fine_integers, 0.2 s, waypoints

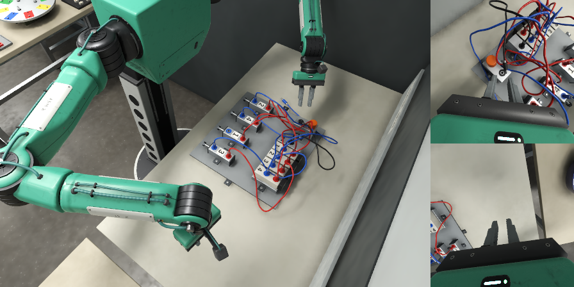R 565 -439 215, 1 1 -100, -12 -99 -1, 20. L 551 228 133, 31 -44 -84, -81 -59 1, 25. Base. Camera 731 -589 956, -35 45 -82, 80 60 -1
56542,-43910,21452,-31234,1950,-195,1953,55100,22817,13317,24837,-12602,7166,2487,0,0,0

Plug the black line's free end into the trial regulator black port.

56598,-44006,21390,-31227,2122,-114,1888,56500,20117,15317,28852,-10287,2628,2487,-1,-8,-1
